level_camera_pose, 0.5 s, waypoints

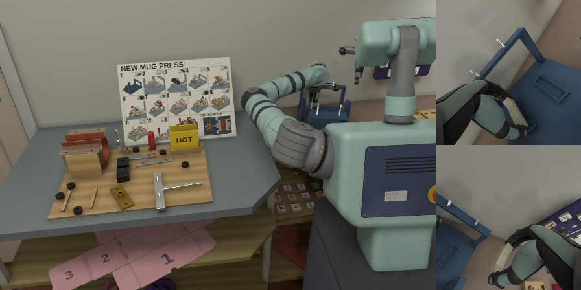R 516 508 1235, 0 100 0, 40 0 92, 54, tips 13 3 104, 18 70 105, 3 71 105. L 370 641 1265, -1 100 -1, -17 -1 -99, 54, tips 13 -6 105, 18 -73 105, 4 -73 106. Base. Camera 688, -2 54 84, 100 3 0
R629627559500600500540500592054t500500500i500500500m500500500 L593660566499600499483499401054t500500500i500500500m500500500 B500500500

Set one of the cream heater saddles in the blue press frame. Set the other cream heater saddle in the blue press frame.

R629627559500600500540500592039t501514500i500491500m500496500 L593663567500600500483500401039t501487499i500509500m500504499
